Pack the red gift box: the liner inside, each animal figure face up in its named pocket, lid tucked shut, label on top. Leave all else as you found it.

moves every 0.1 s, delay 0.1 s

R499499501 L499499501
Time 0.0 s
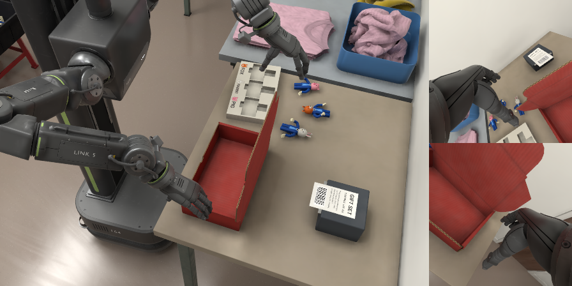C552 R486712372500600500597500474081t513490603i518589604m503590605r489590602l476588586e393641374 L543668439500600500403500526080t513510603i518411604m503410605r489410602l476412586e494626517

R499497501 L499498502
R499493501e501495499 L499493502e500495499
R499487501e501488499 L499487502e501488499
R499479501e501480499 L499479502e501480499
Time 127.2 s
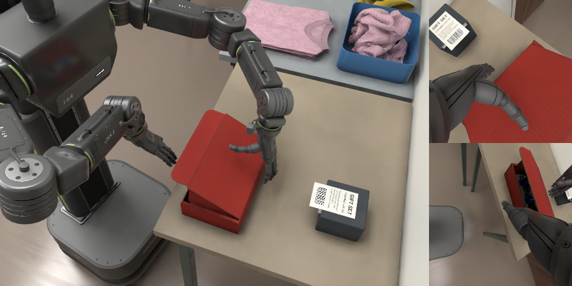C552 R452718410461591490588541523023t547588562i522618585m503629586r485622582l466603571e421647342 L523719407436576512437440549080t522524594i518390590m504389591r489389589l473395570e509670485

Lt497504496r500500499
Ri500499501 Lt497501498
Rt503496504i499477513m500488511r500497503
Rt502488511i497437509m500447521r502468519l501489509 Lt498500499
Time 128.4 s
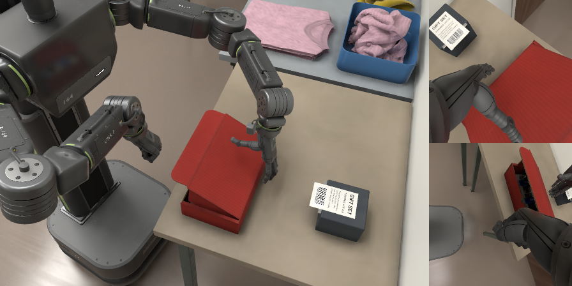C552 R452718410461591490588541523000t529556586i518535554m505534554r492532550l481531547e421647342 L523719407436576512437440549080t513531589i518390590m504389591r489389588l474395570e509670485

R520493521499507503500t500499500e528488523 L493506502499500497500e501498506
R527491528499510505500e535482533 L492508502498500496500e501496507
R531490532499511505500e536481537 L491509503498500495500e502495508
R532491532499512505500e533485538 L490510503498500495500e501497508
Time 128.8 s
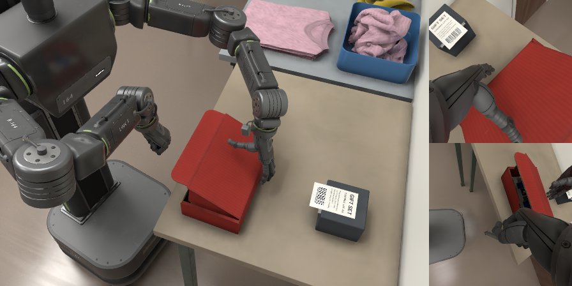C552 R459716417456589492588545515000t529554586i518535553m505534554r492531549l481532546e428644348 L521721407439578511435442550080t513531589i518390590m504389591r489389588l474395570e509669486

R531493527499511504500e528492534 L490509503498500496500e502497506
R526498516 L490508503e501497506
R521504505 L491506503e501496504
R514509499501501498500 L492503502500500499500
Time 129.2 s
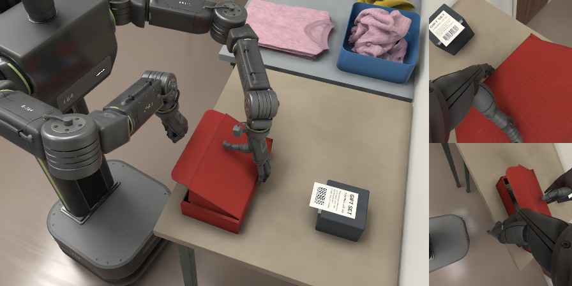C552 R469714425451587496587549505000t529554586i518535553m505534554r492531549l481532546e438641360 L518725408442581509433446551080t513531589i518390590m504389591r489389588l474395570e510668490

R508512497501500496500
R504513497501500494500 L496501501
R503516498500500492500 L497500501
R504520498500500489500
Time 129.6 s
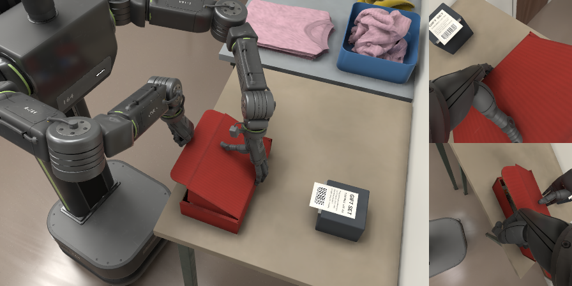C552 R473718424454589497589546505000t529554586i518535553m505534554r492531549l481532546e439643360 L517726409443582509433447551080t513531589i518389589m504389590r489389588l474395570e510667491

R507523498500500486500 Li500502501
R509525496501500483500 L499500500
R512526495502500482500 Li499505503m499503502
R515525494502500481500 L498500500i500506504
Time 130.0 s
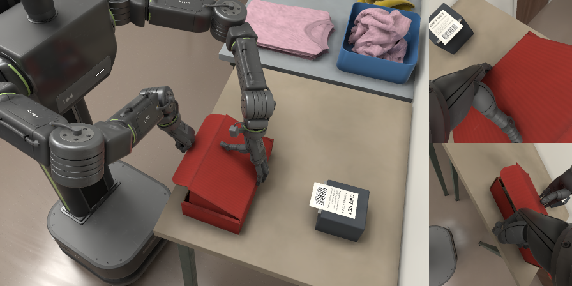C552 R475726424470595497595530505000t529554586i518535553m505534554r492531548l481532546e439647359 L517725409443582509432447551080t513531589i518386586m503386589r489388587l474395570e510667491

R518522494502500480500 Li500507505m500505503
R520515493502500479500r500501502e492529489 L497500500i500508506m500506504e500501497
R521507493502499478500e488532487 L496500500500501500500i500509507m501507504r501501502
R520500494502499477500r499501502e487528487 Li501510507m501507504
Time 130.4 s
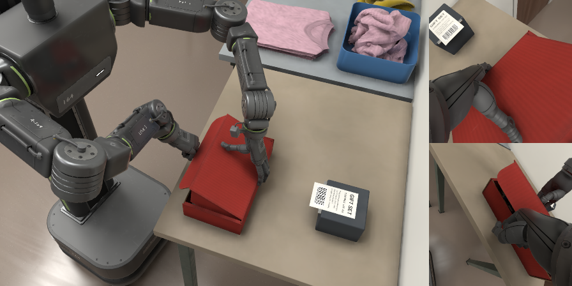C552 R482733422493600499600507506000t529554586i518535553m505534554r492531548l481532546e437655357 L518725409443582509432447551080t513531588i517386586m503386589r489388587l474395570e510667490

R519496494502499477500r499502503 L496501501i501510507m501507504r500501501
R517496494502499480500 Li501510507m501507504
R515498495501499483500 L495502502499500498500i501510507m501507504r500500499
R511501496501500484500 L494505502497500493500
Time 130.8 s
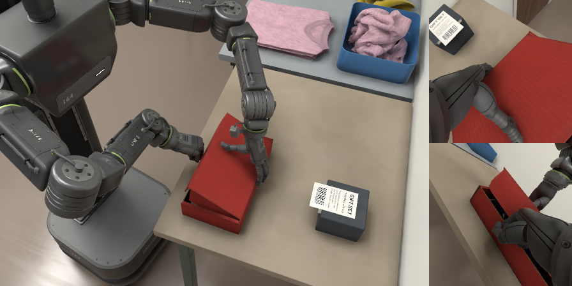C552 R489733421517599501598483507000t529554586i518535553m505534554r491532549l481532546e434664353 L518725409444582509432447551080t514532588i518389589m503389591r489389588l474395570e510667490

R507505498501500485500 L492508503495500487500t498499501
R501506500501500488500 L491511503493501482500m500504502e499507517
R498506501r501501502 L491512503492501481500e498511516
R498503500500500496500 L493510502494501486500m500503501
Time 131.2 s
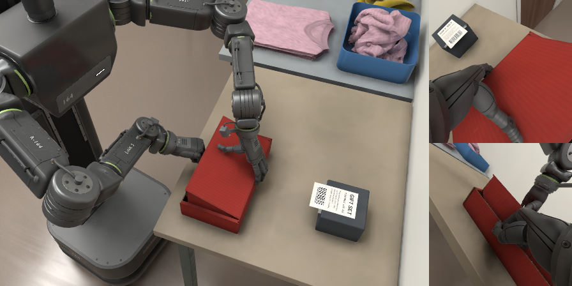C552 R491734421532595502594468507000t529554586i518535553m505534554r491532549l481532546e431671352 L517728409456590505425461554080t514532588i518391590m504392592r490389587l474395570e510667494

Lt498499502m500502501
L496504501t497499502i500506504m500501500
R501499498
Lm500500499
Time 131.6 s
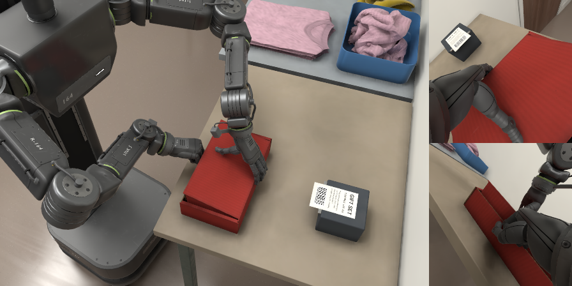C552 R491735421534594502594466507000t529554586i518535553m505534554r492532549l481532546e430673352 L516729409464593501422469555080t514532589i517391590m503392592r490389587l474395570e510669497

Li501505504m500499499
R496497500 L496504501499500497500t497499501
R490496503500500502500r499500502 L496506501497500494500m500499500
R483493505500500503500e501494499 L495508501496500492500m500498500
R477490508500499505500 L495508502496501491500i501505503
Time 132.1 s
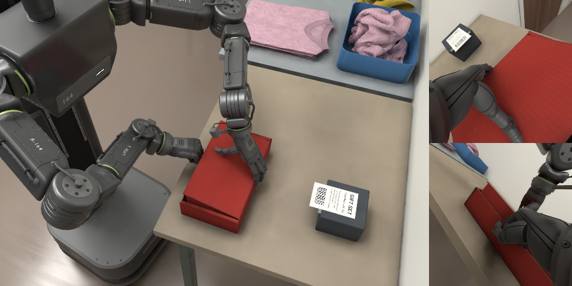C552 R490735421534594502594466506000t529554586i518535553m505534554r492532550l481532546e430674352 L516730409466594501422471555080t513531589i518390590m503391591r490389587l474395570e510669497

R473488510499500506500r500500499 L496508502496501491500
R470486511499500508500 L496508502497501491500t498499500
R470485512499500508500e505490502 L496508501497500491500
R472485510499500508500r500500499e505488501 L496507501497500492500i500504503
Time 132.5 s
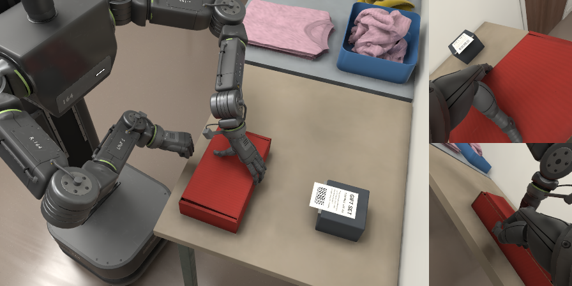C552 R481731424528596502596472507000t529554586i518535553m505534554r491532550l481532546e430671352 L516732409476597496419482556080t513531589i518391590m503389591r490389587l474395570e509671499

R481487499500502506500e500488498 L497506501497500494500
R493490483500506504500
R504491465500511502500 L500500500501501501500i500504503
R510490451500515501500 L504493498503501506500
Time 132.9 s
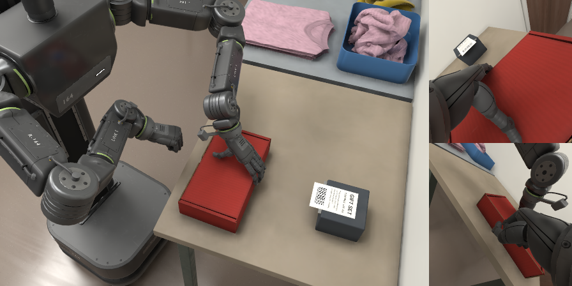C552 R474727424521598501598479505000t529554586i518535553m505534554r491532549l481532546e431667351 L516733409483598493418490556080t512531589i518391590m503389591r490389587l474395570e509672500

R511489442500517500500e470486474 L506484497504501508500
R509488438500518499500e467485474 L507474496503500508500t501500500
R505489436500518499500e465485476 L507469496502500506500i499498499
R502488436499519500500e464484476 L506468497501500504500i499496497
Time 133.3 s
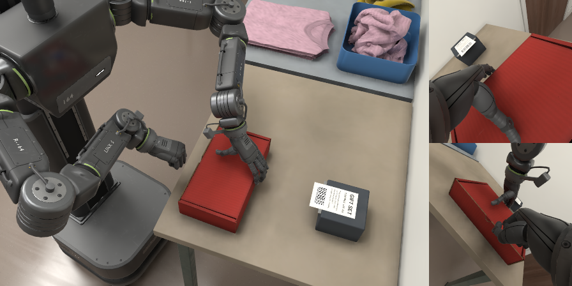C552 R478724407520598498597480487000t529554586i518535553m505534554r491532549l481532546e421663342 L517729409476597497420482557080t511530589i518394593m503389591r490389587l474395570e509670499

R498488436499519500500e463486479 L504475498
R496488436499519500500e462488481 L502485500501500501500i500498498
R492489437500518500500e460489483
R489489438500518500500e460489485
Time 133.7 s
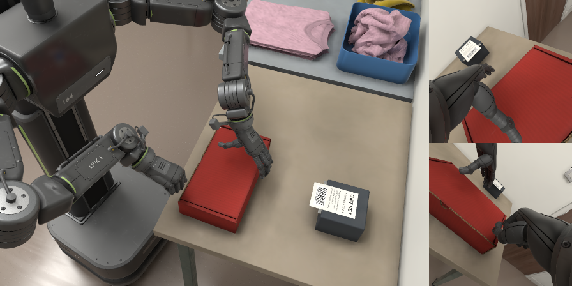C552 R478720385520598493592479467000t529554586i518535553m505534554r491532549l481532546e409658335 L519721408472596498420478556080t512531589i517390590m503389591r490389587l474395570e510666498

R488490444500516500500
R489491453499513500500
R492494469499509500500
R495497484
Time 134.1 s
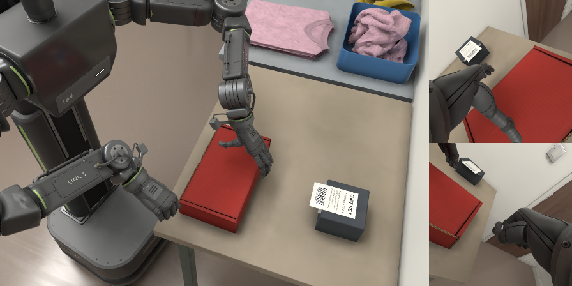C552 R475717366518598490584479450000t529554586i518535553m505534554r491532549l481532546e396655330 L519720408472596498420478556080t512531589i517390590m503389591r490389587l474395570e510665498

R498498494
hold
hold
hold
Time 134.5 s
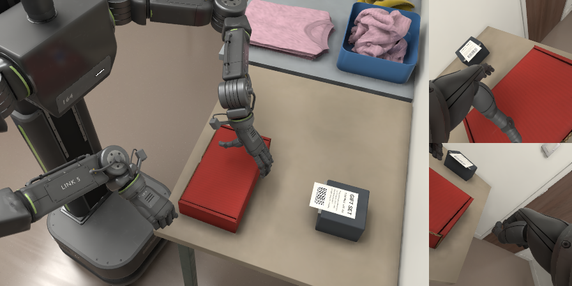C552 R474716361517598489582479447000t529554586i518535553m505534554r491532549l481532546e393655330 L519720408472596498420478556080t512531589i517390590m503389591r490389587l474395570e510665498

hold
hold
R500500502
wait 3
L499489500
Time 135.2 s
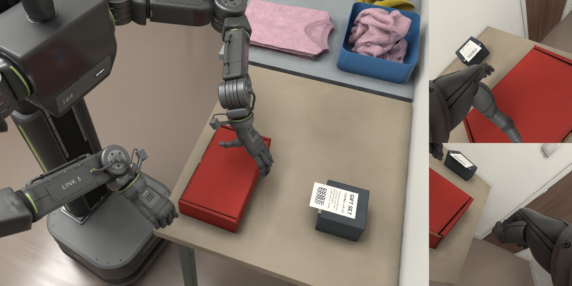C552 R474716361517598489582479447000t529554586i518535553m505534554r491532549l481532546e393655330 L519720408472596498420478556080t512531589i517390590m503389591r490389587l474395570e510665498

L499479500
L500472501
L499473501e501487501
L500480501e501489500
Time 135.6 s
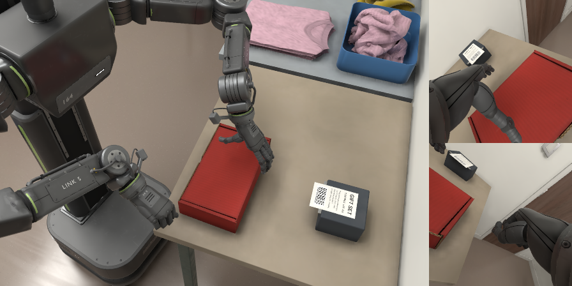C552 R474716361517598489582479447000t529554586i518535553m505534554r491532549l481532546e393655330 L519714408472596498420478556080t512531589i517390590m503389591r490389587l474395570e510663498

Le501492498
hold
L499498500
hold
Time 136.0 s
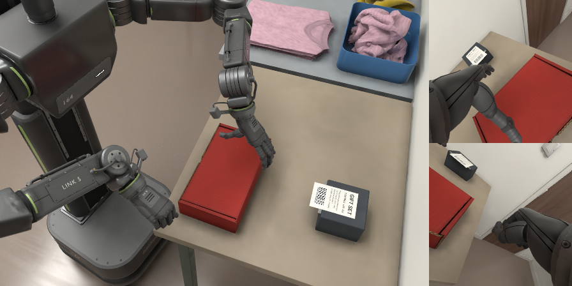C552 R474716361517598489582479447000t529554586i518535553m505534554r491532549l481532546e393656330 L519711408472596498420478556080t512531589i517390590m503389591r490389587l474395570e511660498

hold
B500498504
B500490517
B500480534
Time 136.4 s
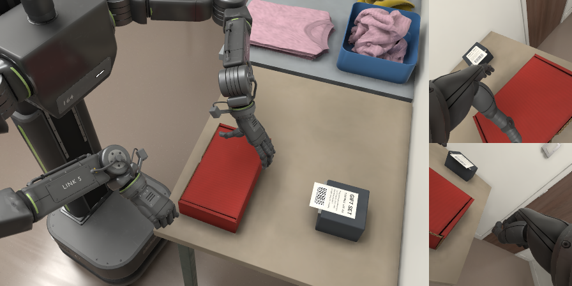C552 R475716362518598489583479448000t529554586i518535553m505534554r491532549l481532546e394656329 L519710409472596498420478555080t512531589i517390590m503389591r490389587l474395570e510660499

B500471550
B501465560
B501462565
B501463564
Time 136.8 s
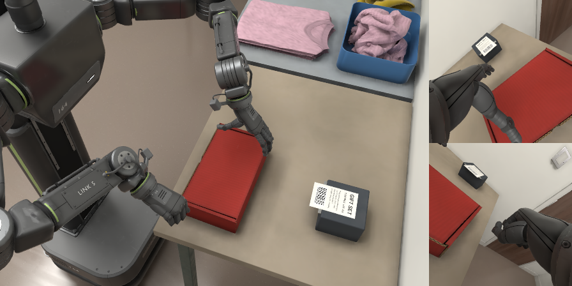C552 R482716365519598492590479461000t529554586i518535553m505534554r491532549l481532546e405656321 L519710418473596494412478542080t512531589i517390590m503389591r490389587l474395570e498660505

B501467557
B501475544
B500485527
hold
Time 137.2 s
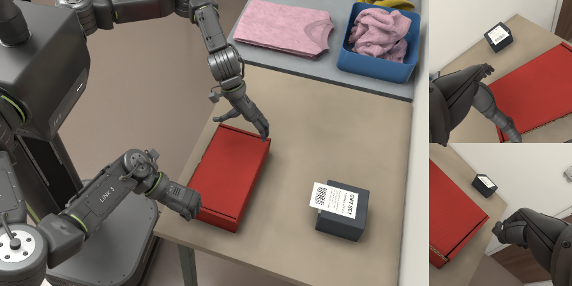C552 R489716368520598495595479475000t529554586i518535553m505534554r491532549l481532546e422656313 L517710426474596490407478528080t512531589i517390590m503389591r490389587l474395570e482660510

hold
hold
hold
hold
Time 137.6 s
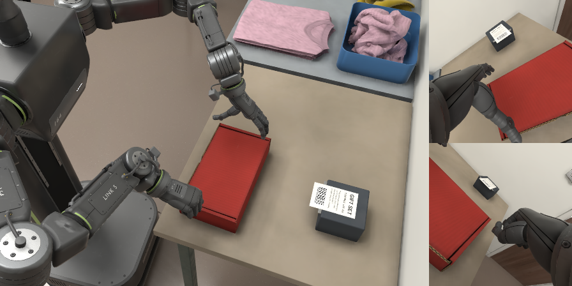C552 R490716369520598495595479476000t529554586i518535553m505534554r491532549l481532546e423656313 L517710428474596489407478528080t512531589i517390590m503389591r490389587l474395570e481660510

hold
Lt501500501i500501502m500503501
Lt502495505i498507506m500519505r499511506l500502503
Lt501489510i496514511m500554499r499544509l502523517
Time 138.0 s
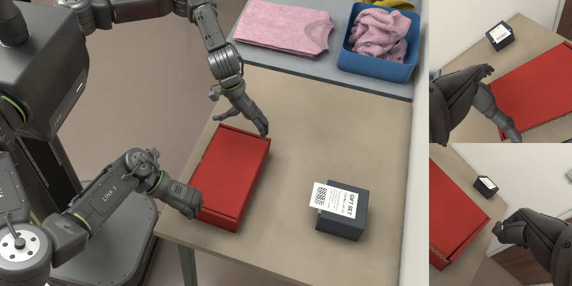C552 R490716369520598495595479476000t529554586i518535553m505534554r491532549l481532546e423656313 L517710427474596489407478528080t513531590i517390591m503392592r490389588l474395570e481660510

Lt501484511i496518511m501564481r501571485l506557513
Lt500485509i498515508m502548468r503560463l508567484
Li499509504r502530464l506546466
Lt499495502l502515470
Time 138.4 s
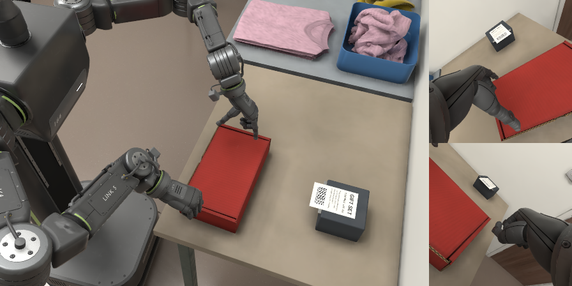C552 R490716369520598495595479476000t529554586i518535553m505534554r491532549l481532546e423656313 L517710427474596489407478528067t514514602i513409603m505460571r491464568l481462573e481660510

Lm500502495l501501486
Lt499498500i499504501m500501497r500500496
L505499496499500496500t500494501i500511501
L513499489497500491500t500488501i500516501l500500499
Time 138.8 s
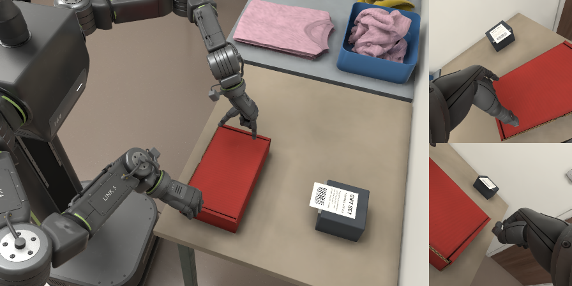C552 R490716369520598495595479476000t529554586i518535553m505534554r491532549l481532546e423656313 L517710427474596489406478528058t513510603i512414604m505463563r491466557l482467551e481660510

L525499480494501484500t500485501i500513500
L535499473491501478500t500486500i500513500
L541499468490502474500t500487500i500513500
L545500465489502472500t500487500i500512500
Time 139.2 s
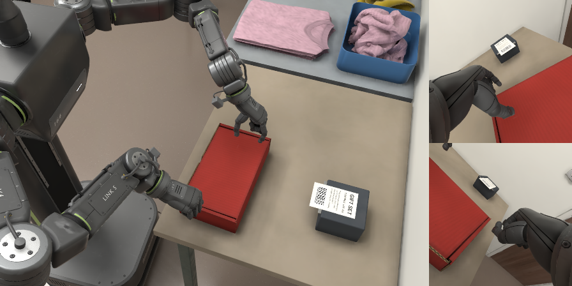C552 R490716369520598495595479476000t529554586i518535553m505534554r491532549l481532546e423656313 L527710420492598483404497529032t513493604i513432605m505463563r491466556l482467550e482662507

L546500464488501470500t500489500i500505500e505520473
L546500464488501470500t500495500i500502500
L545500464488501470500t500495499i501509498m500500499r500500499l500500499
L545500465488502470500t500499500i500502500m500501500r501500500l501500500
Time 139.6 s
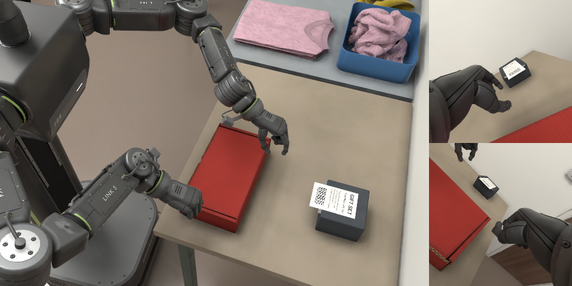C552 R490716369520598495595479476000t529554586i518535553m505534554r491532549l481532546e423656313 L544710408523593471409531529017t513482604i513440605m505463562r491466556l482467550e483668499

L539501469490502474500t500496500i500503500m500501500
L531501475492501479500t501486497i502512497m500500498r500500498l500500499
L520501484495500486500t500499500i500499500m500499500r499500500l499500500
L510501492497500492500i499495501
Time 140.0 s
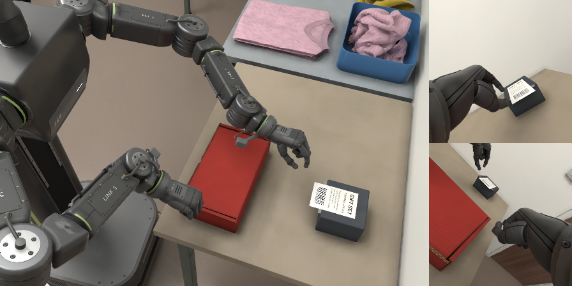C552 R490716369520598495595479476000t529554586i518535553m505534554r491532549l481532546e423656313 L558710398546580461422557526003t513473603i514451603m505464561r492466554l482467549e483678488

L503500498498500496500r500500501l500500501
hold
hold
hold
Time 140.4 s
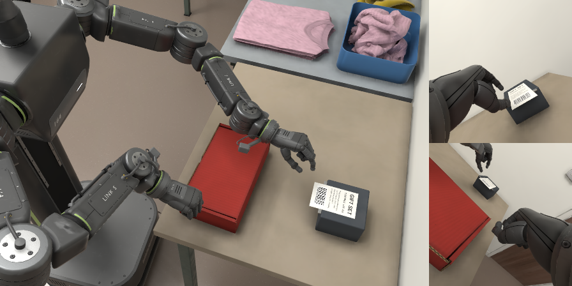C552 R490716369520598495595479476000t529554586i518535553m505534554r491532549l481532546e423656313 L559710396550577460425561525013t513478604i513443605m505463562r492466555l482467550e482681485

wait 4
L499499502
hold
hold
hold
L499508494499500497500
L498519488498499494500e493520481
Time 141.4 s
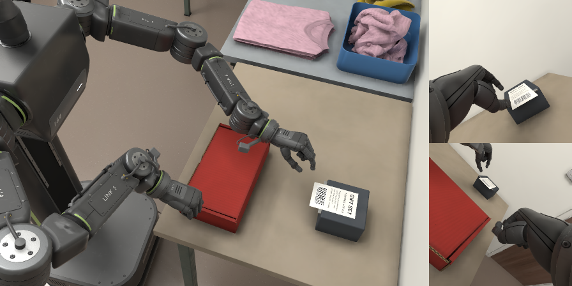C552 R490716369520598495595479476000t529554586i518535553m505534554r491532549l481532546e423656313 L559710396550577460425561525013t513479604i513443605m505463562r492466555l482467550e482681485

L497530481497499491500e487530472
L498534479497499490500
L502531482498500492500
L506526488
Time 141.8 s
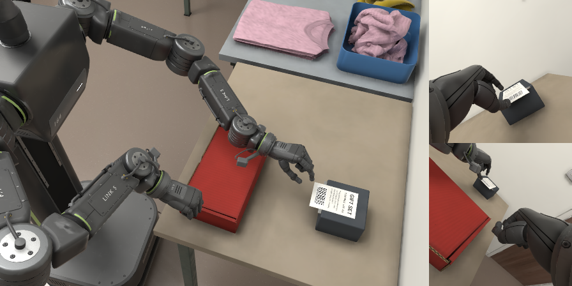C552 R490716369520598495595479476000t529554586i518535553m505534554r491532549l481532546e423656313 L560718391556571458430568522013t513479604i513443605m505463562r492466555l482467550e479689478

L511516493499500498500
L513508495
L514502495
L514500496
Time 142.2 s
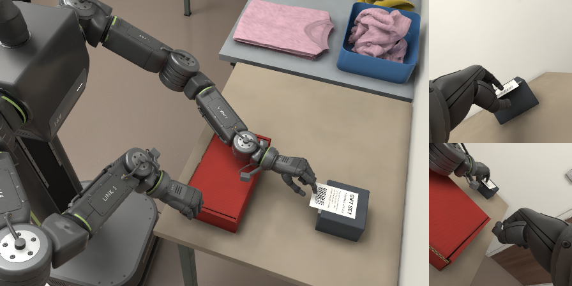C552 R490716369520598495595479476000t529554586i518535553m505534554r491532549l481532546e423656313 L563725387559569457433571522013t513479604i513443605m505463562r492466555l482467550e475693468

hold
L504499500
hold
hold
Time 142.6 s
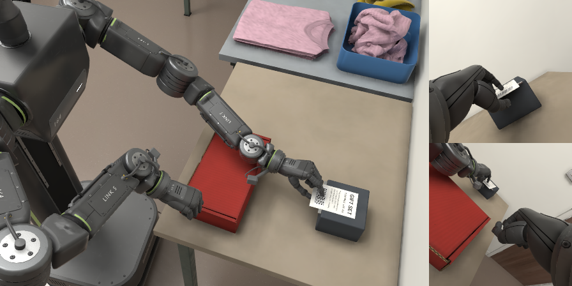C552 R490716369520598495595479476000t529554586i518535553m505534554r491532549l481532546e423656313 L567726386559569457433571522013t513479604i513443605m505463562r492466555l482467550e474692461

hold
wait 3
L498498502
hold
L498498502
